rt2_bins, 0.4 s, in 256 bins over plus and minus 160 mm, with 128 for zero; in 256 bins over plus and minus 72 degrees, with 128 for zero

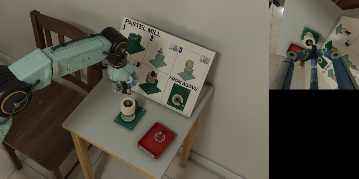R 607 7 213, 17 2 -99, 96 21 17, 14, tips 0 -14 145, 13 7 145, -14 8 145. Base. Camera 136 -567 1128, 42 46 -79, 74 -67 0

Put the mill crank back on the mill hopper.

0 128 118 113 127 143 142 255 128 128 128 128 128 128 128 128 128 128 128 128
